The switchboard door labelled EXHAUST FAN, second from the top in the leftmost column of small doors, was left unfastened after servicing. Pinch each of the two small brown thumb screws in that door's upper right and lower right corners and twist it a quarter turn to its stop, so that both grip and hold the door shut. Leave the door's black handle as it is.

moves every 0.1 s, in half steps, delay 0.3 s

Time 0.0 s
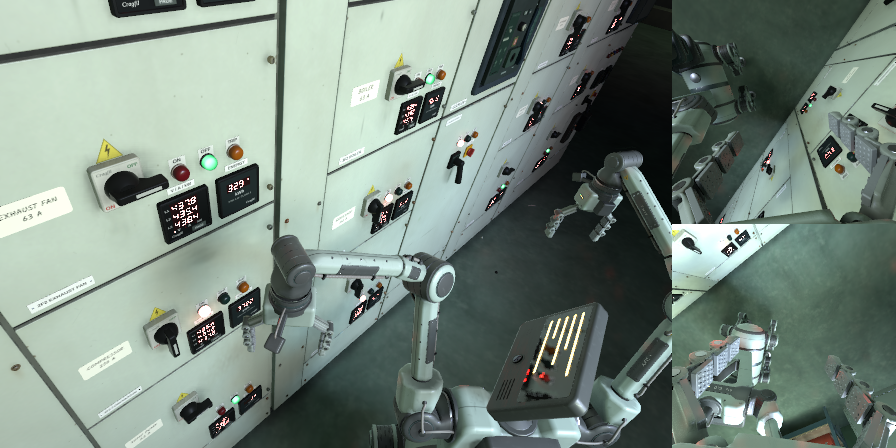C541 R681670449500600500600500500116e704649378 L497670353500600500400500500116e565649385

hold
R500494500 L500494500
R500480500e500482500 L500480500e500482500
R500464500e500464500 L500466500e500464500
R500456500e500458500 L499456498e500458500
R500456500e498460501 L500456500e499460498
R500464500e502460499 L500464500e501460502
R500478500e505468497 L500478500e503468505
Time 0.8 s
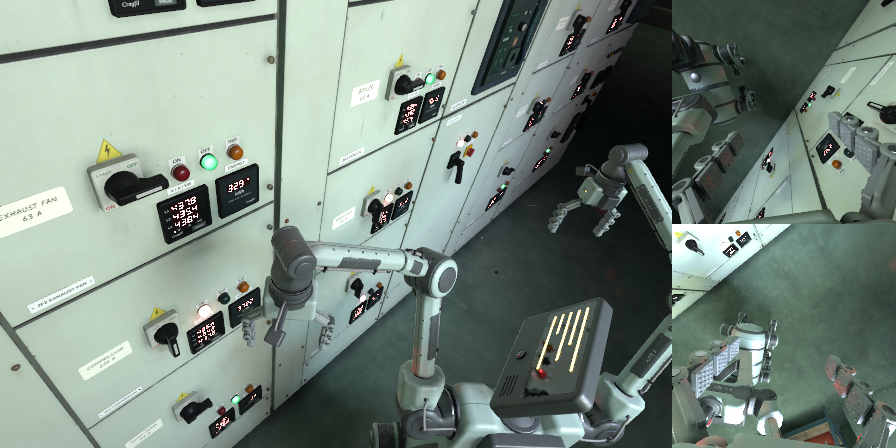C541 R681664449500600500600500500116e704645378 L497664353500600500400500500116e565645385

hold
hold
hold
hold
hold
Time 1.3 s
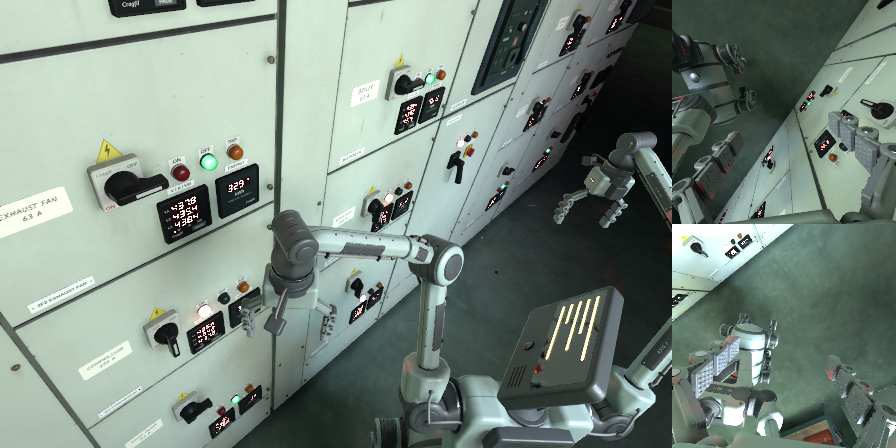C541 R681658449500600500600500500116e704636378 L497658353500600500400500500116e565636385

L500490527506498508460
L499480557512496516460
L500472579516496523460
L498468590521494526460e548508522
L497466596524494530460e553512523
L499468594522494531460e554516528
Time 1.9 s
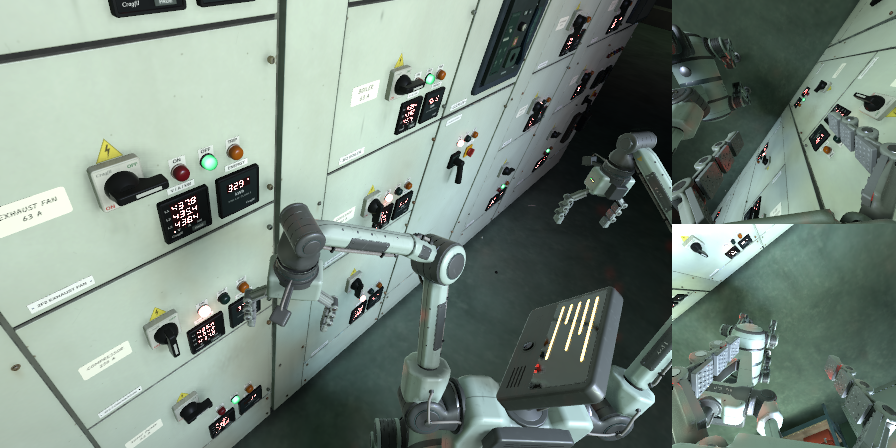C541 R681657449500600500600500500116e704637378 L497656357496600503400496498116e568637388

L498470590522492531460
L499470584523490528460
L499470584525494521500
L496472584527502517500
L492476572528504519500
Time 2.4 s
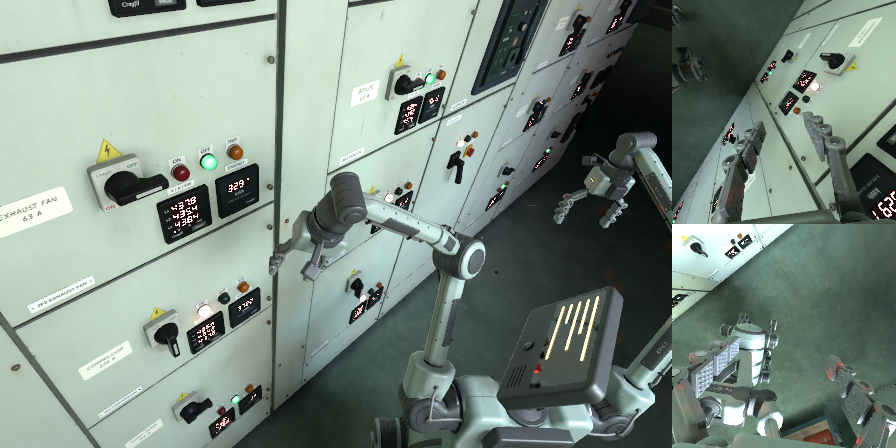C541 R681658449500600500600500500116e704637378 L497648382469593521405470490058e582641395

L491480556531504522500
L491484546530504525500e543512501
L491488539527504525500e537520513
L492490530527504525500e520532535
L491492529527502527500e509542547
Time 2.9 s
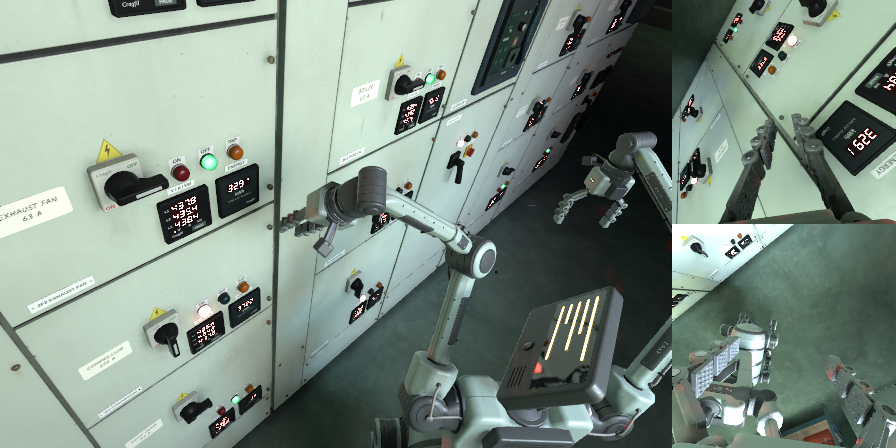C541 R681658449500600500600500500116e704637378 L495640406449574544414454477025e591646400

L491492526526502526500e503546552
L492492523526502526500e496546552
L490494520527500525500e490550551
L490494517527500525500e484554550
L492494516527502527500e477556551
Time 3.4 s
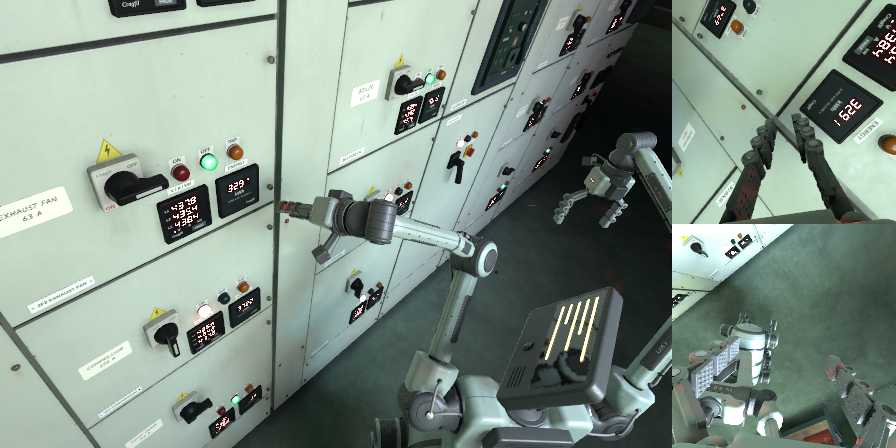C541 R681658449500600500600500500116e704637378 L493637414436548560425443467025e596655410

L492494513526502526500e473558549
L491496509521500522500e472552540
L495498506516500516500e473542531
L495498503509500509500e476528522
L496500505e479516512
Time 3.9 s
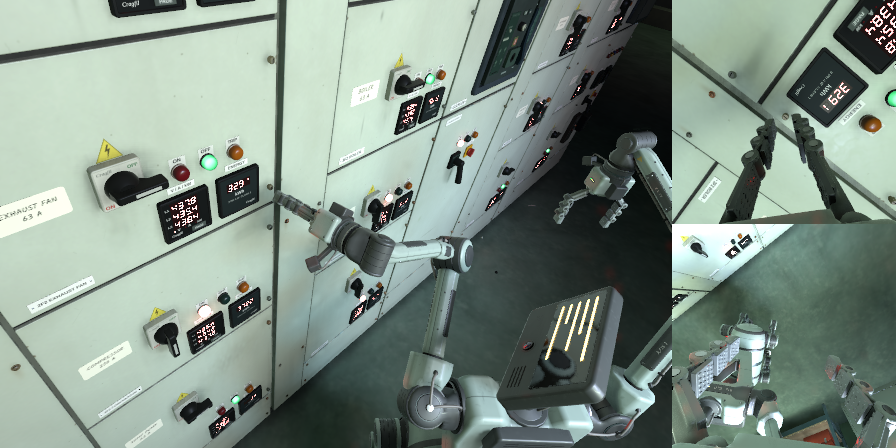C541 R681658449500600500600500500116e704637378 L491635419429511570441436450025e591670424

Le489508505
hold
hold
hold
hold
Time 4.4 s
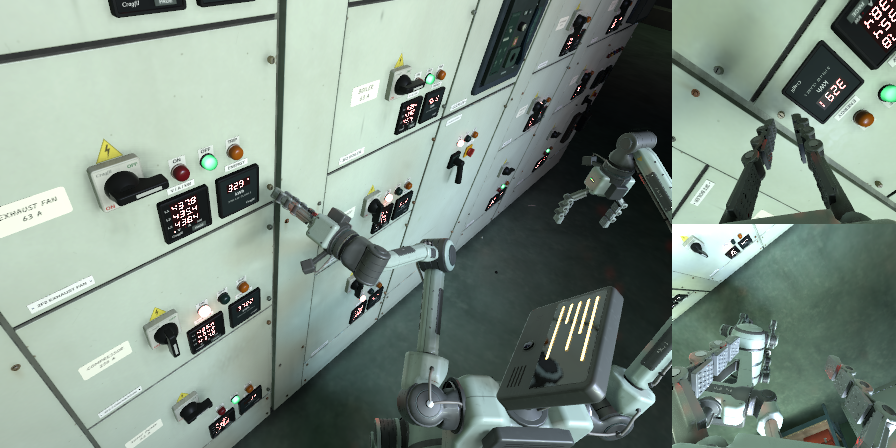C541 R681658449500600500600500500116e704637378 L489635421429500570447436445025e586678429

L488502514
L477504526
L474506529
L477502523500500500482
L484500516
L491500509
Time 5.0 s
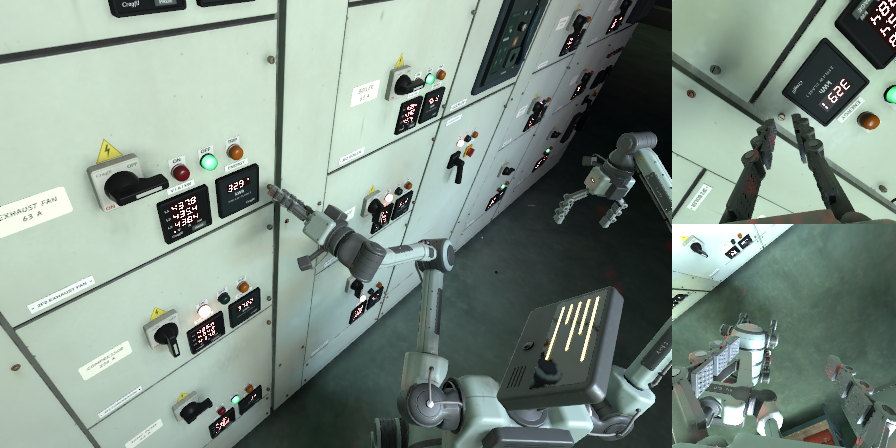C541 R681658449500600500600500500116e704637378 L488635422429500570447436445025e585679430

hold
hold
L500498497500500500488
hold
hold
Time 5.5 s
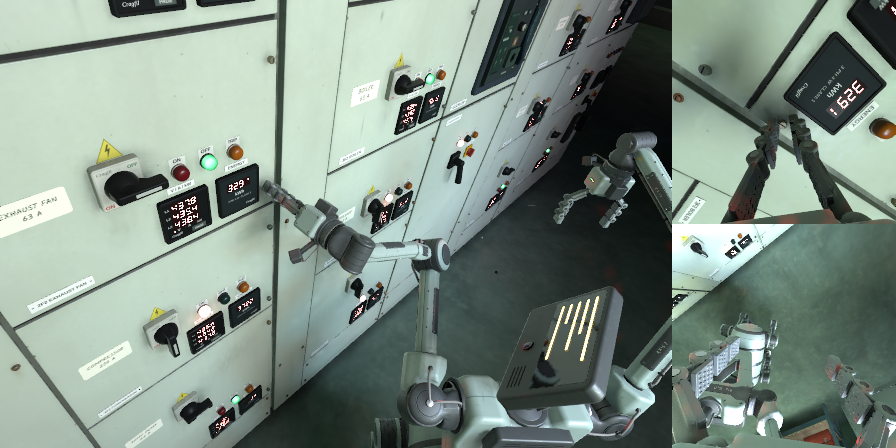C541 R681658449500600500600500500116e704637378 L483636427429500570446436446012e583680430

hold
L497498500491500511500
L496498501474500526500
L496498501453500548500
L496498501434500567500e445540520
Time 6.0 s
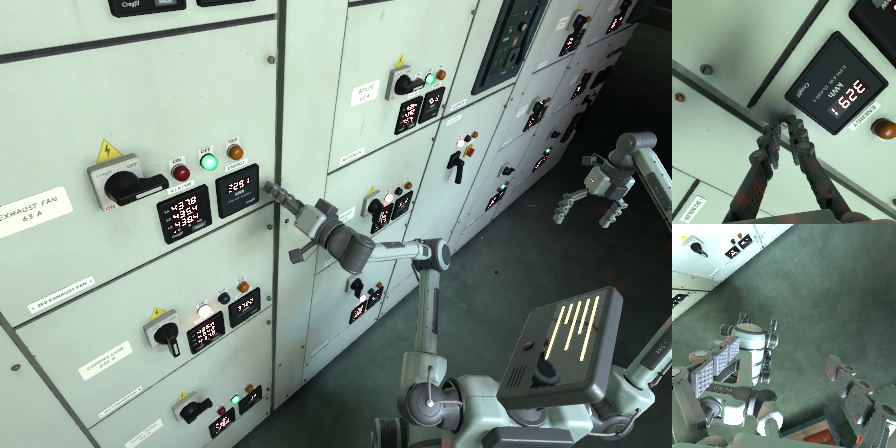C541 R681658449500600500600500500116e704637378 L483636427429501570446436446011e583680430

L496498501424500576500
L496498501423500577500
L496498501423500577500e461526508
L496498501424500579500e485512503
L496496501429500573500e501502502
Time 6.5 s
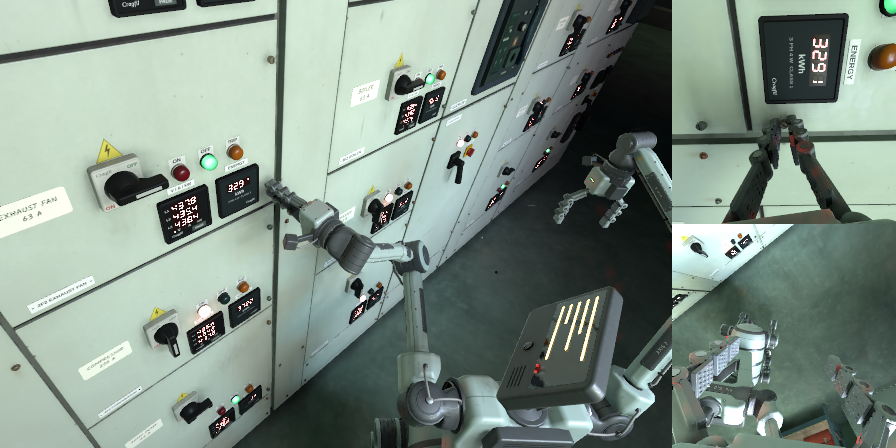C541 R681658449500600500600500500116e704637378 L483636428429501571494400495011e572687434

L496496501439500563514e503500500
L496496501464500538500
L497498502486500515500e501502502
L497498502
hold
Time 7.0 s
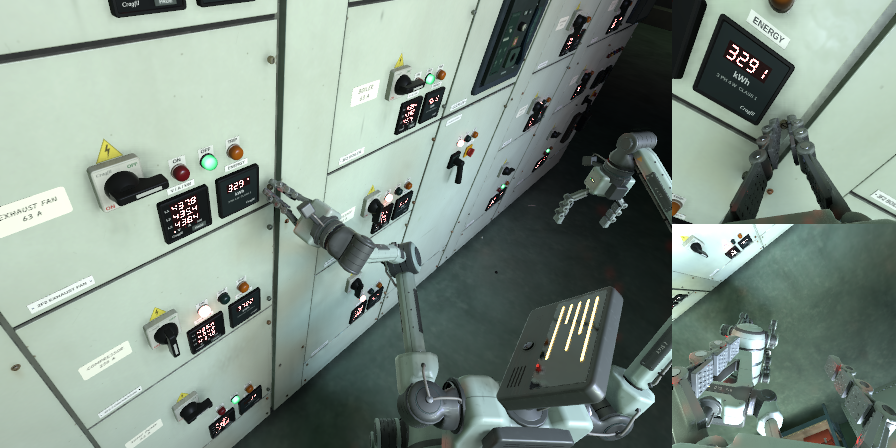C541 R681658449500600500600500500116e704637378 L483636427429501571549428550012e568690435

hold
hold
hold
L512500489
L524496478e527482496
L529480472503500498500e541460488
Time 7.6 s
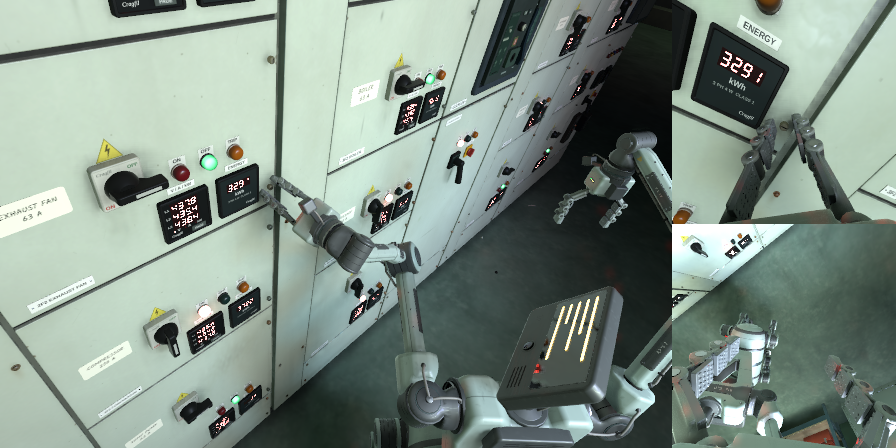C541 R681658449500600500600500500116e704637378 L483635428429500571553434554026e568690435

L528460470507500495500e530450481
L524436475509500491500e514444475
L520416480511500487500
L516406484512500486500
L511406487513500488500
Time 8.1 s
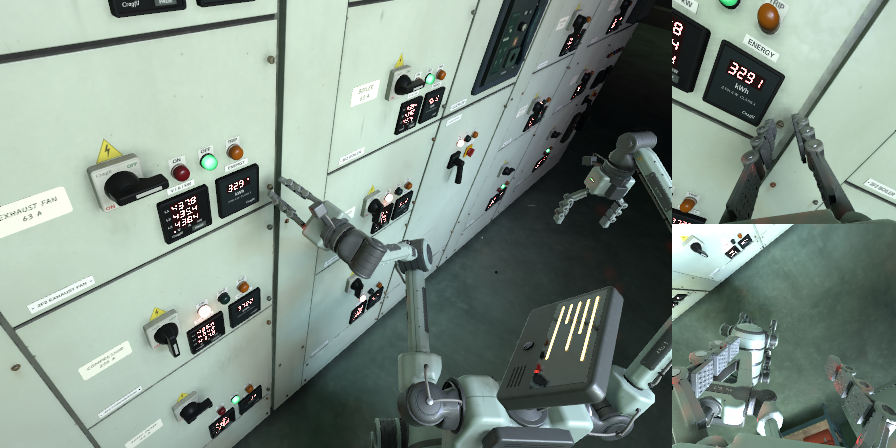C541 R681658449500600500600500500116e704637378 L488631422429500570552432552026e574683432

L507406493513498488500
L507406495515500487500
L503404498516500488500
L499404498515500490500e485450454
L497404502515500490500e478450449
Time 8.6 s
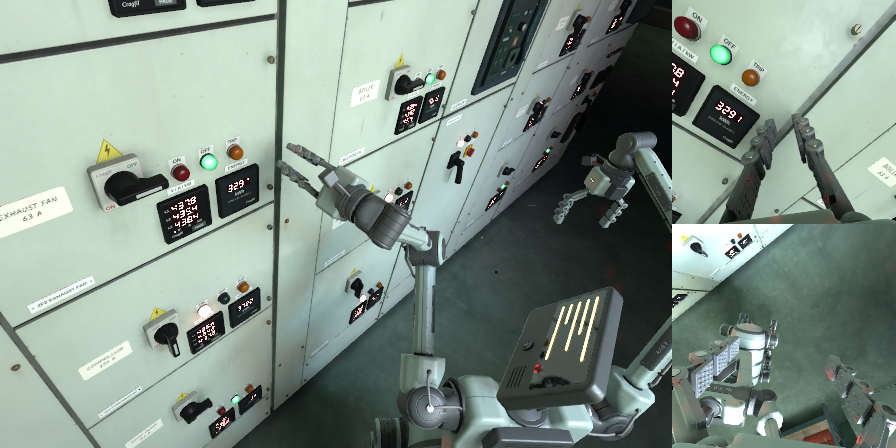C541 R681658449500600500600500500116e704637378 L492606418429501570542421544026e575665422

L495406506516500488500e479452446
L491414511515500490500
L486426515511500492500
L481446518508500494500
L478466521508502497500
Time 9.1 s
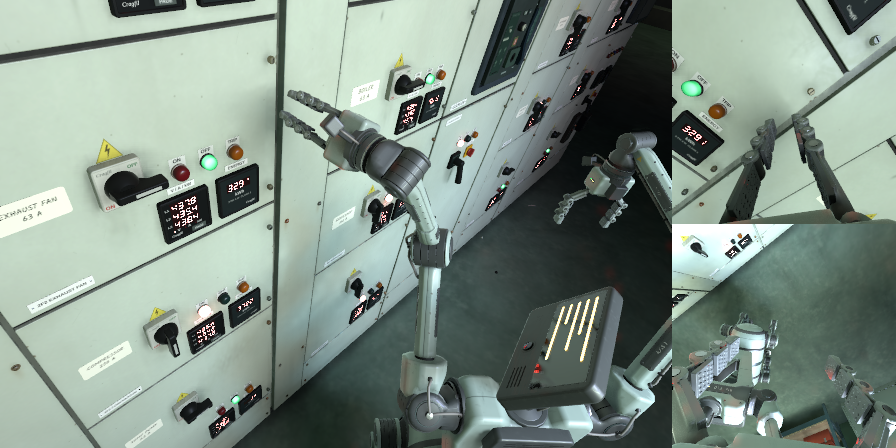C541 R681658449500600500600500500116e704637378 L492582418429501570533412534026e571649407

L476484525
L474496526
L479500522501500502500
L484502519501500502482
L489500513
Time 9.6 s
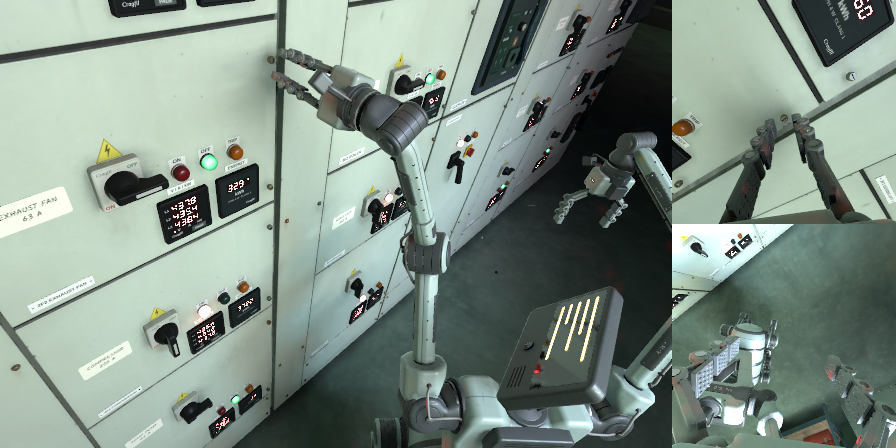C541 R681658449500600500600500500116e704637378 L487566423429501570526407527026e564642396

L493500507500500500500
hold
hold
hold
L502498499500500500494
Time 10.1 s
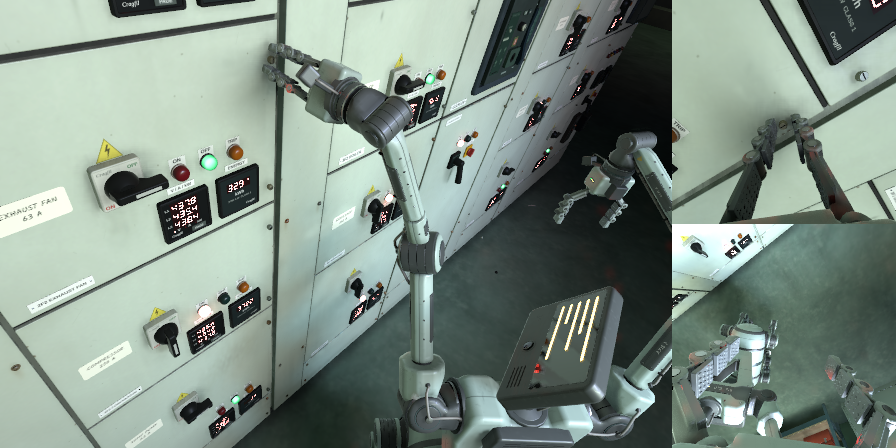C541 R681658449500600500600500500116e704637378 L483566427429500570526407526019e562643396

L502498499500500500494
hold
hold
hold
hold
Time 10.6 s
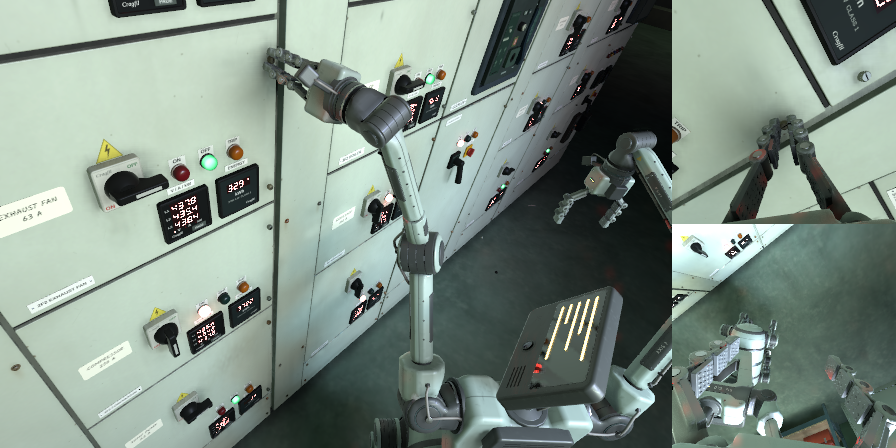C541 R681658449500600500600500500116e704637378 L483566427429501570526407527011e561643396

L502496499
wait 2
L500496500489500513500
L500496503475500527500
L500496503453500548500
L500496503433500568500
L498496501424500576500
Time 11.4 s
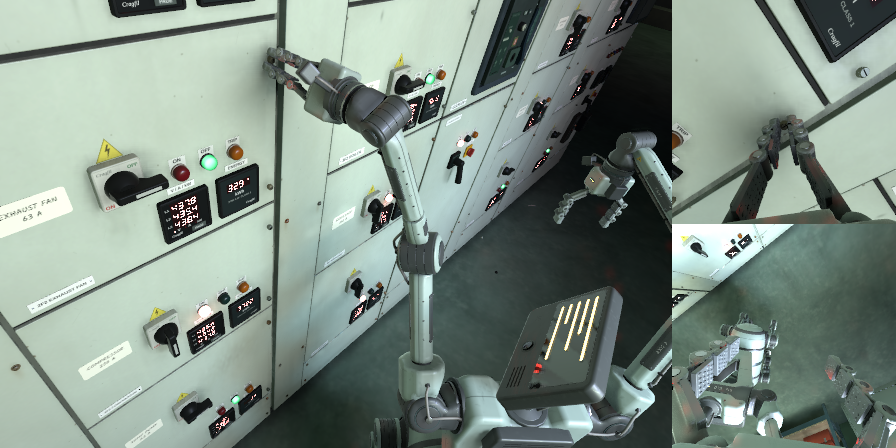C541 R681658449500600500600500500116e704637378 L483566427429501570529409530011e561643396

L498498501424500576500e482508506
L498498501424500579500
L498498501423500577500
L497498500428500571500
L497498500438500561514
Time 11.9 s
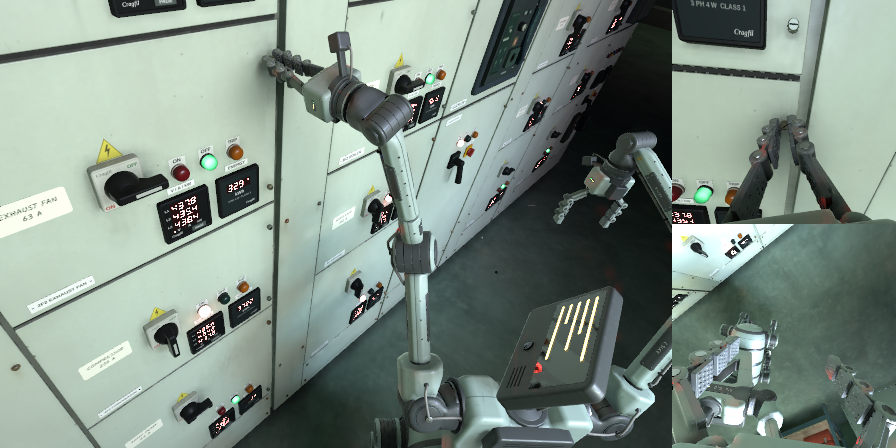C541 R681658449500600500600500500116e704637378 L483566427429501570569481570011e558644397

L497498500464500538500
L496498498488500514500
hold
hold
hold
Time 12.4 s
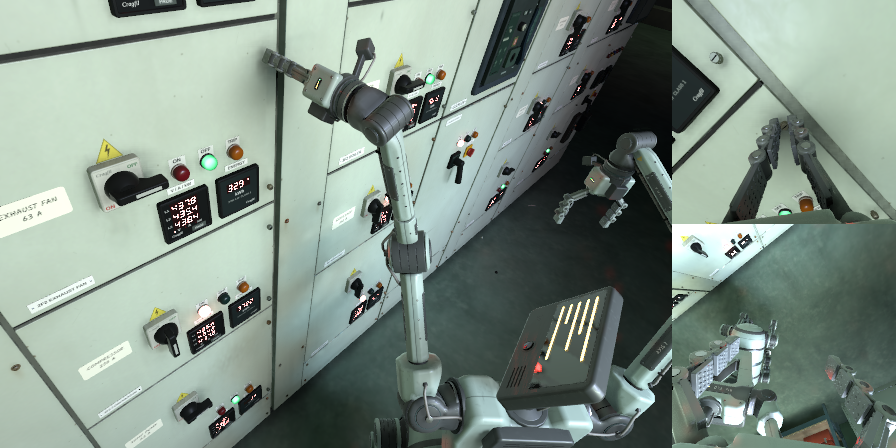C541 R681658449500600500600500500116e704637378 L483566428429500570560551562016e556645398

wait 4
L500502503
hold
hold
hold
L512500486500500500540
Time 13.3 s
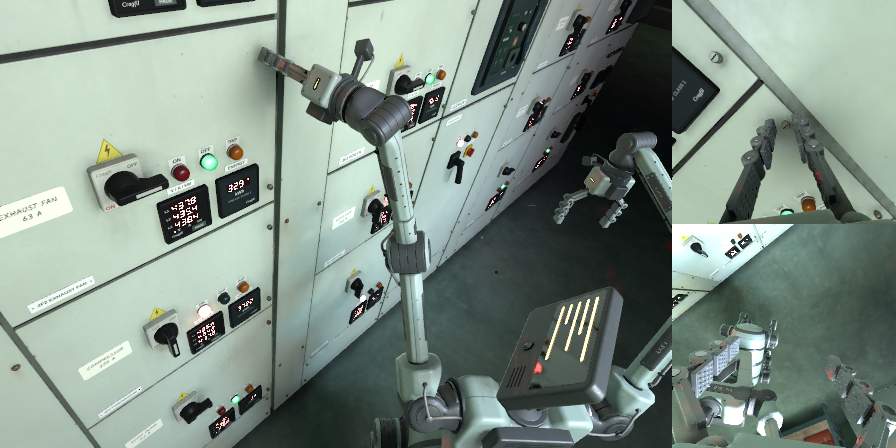C541 R681658449500600500600500500116e704637378 L483566427429500570560551561026e556645398

L527500473500500500540
L546498457500500500540e518498504
L556500445500500500540
L560500440500500500540
L557500442499500498540
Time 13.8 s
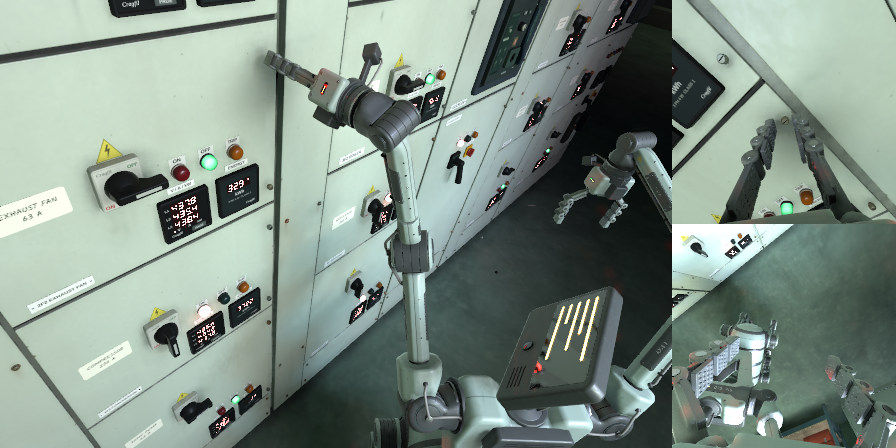C541 R681658449500600500600500500116e704637378 L487566424429500570560551561026e558645398

L542500455497500500540
L527500473500500500540
L513500488500500500537
hold
hold
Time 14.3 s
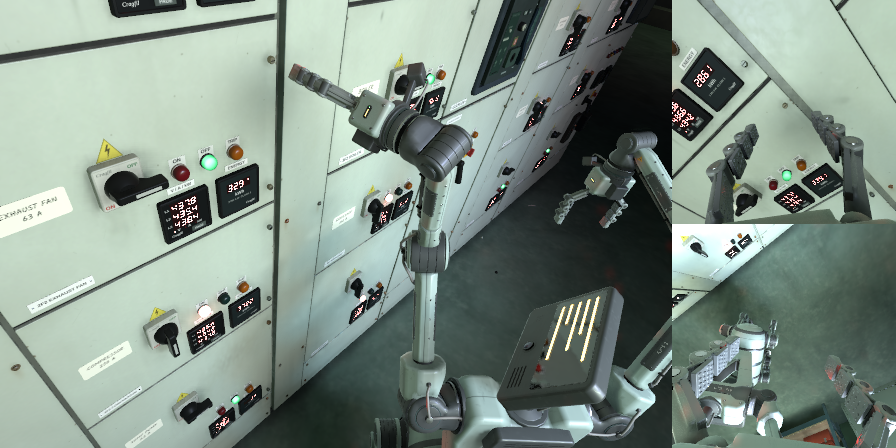C541 R681657449500600500600500500116e704637378 L501566409429500570560552561086e565643398

hold
hold
hold
hold
hold
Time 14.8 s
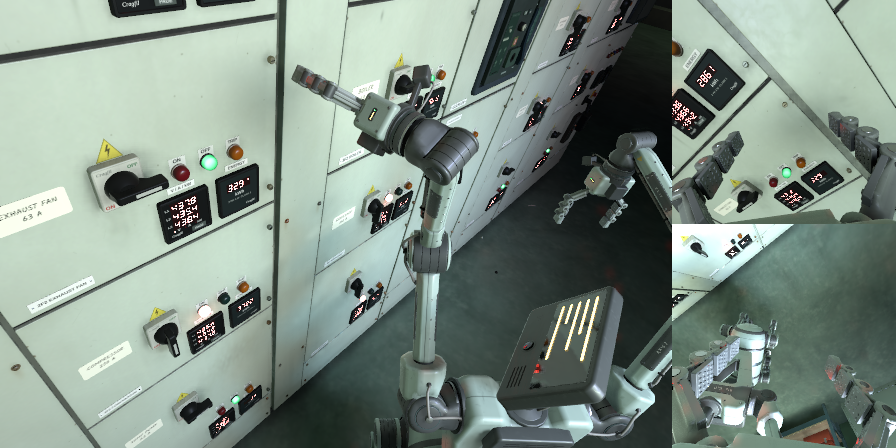C541 R681658449500600500600500500116e704637378 L502566408429500570560552561116e566643397

hold
hold
hold
hold
hold
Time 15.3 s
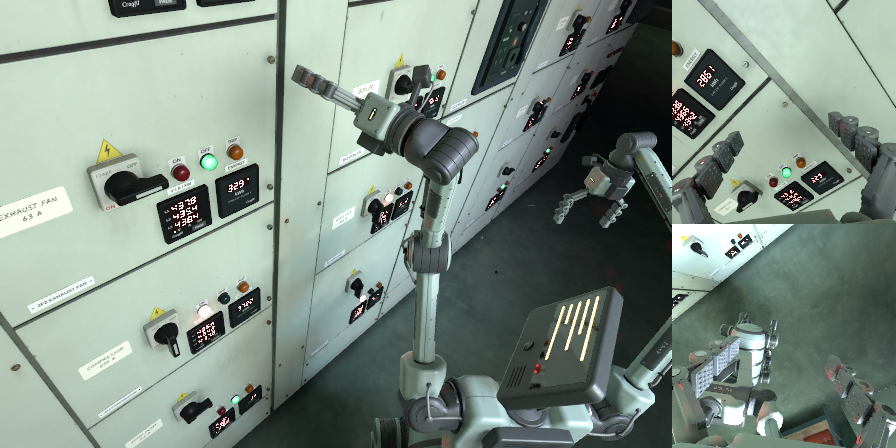C541 R681658449500600500600500500116e704637378 L502566408429500570560552561116e566643397

done
